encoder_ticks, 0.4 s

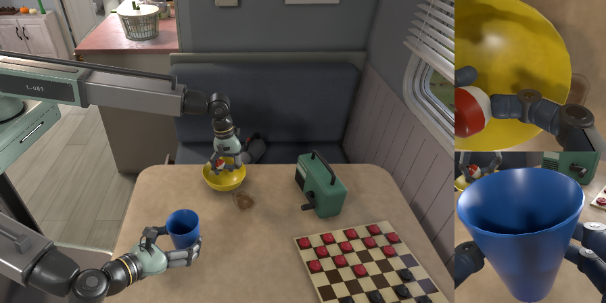R joints 10 69 123 78 -65 -18, 667 -64 130, 49 81 -33, 86 -50 5, 59, tips 0 -42 145, 12 35 146, -12 33 146. L joints 8 81 237 5 -71 150, 735 249 63, 18 -6 -98, 92 -34 19, 16, tips 0 -22 119, 12 -54 146, -12 -55 145. Torso joints 644. Camera 845 -494 760, -13 77 -63, 99 16 -1
2166,2830,123,2934,1314,1845,59,0,-42,145,12,35,146,-12,33,146,2143,2966,237,2108,1238,3759,16,0,-22,119,12,-54,146,-12,-55,145,644

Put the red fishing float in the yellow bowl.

2178,2792,126,2943,1302,1831,44,0,-33,144,12,26,145,-12,28,146,2143,2945,243,2106,1252,3758,1,0,-26,114,12,-50,147,-12,-50,146,644
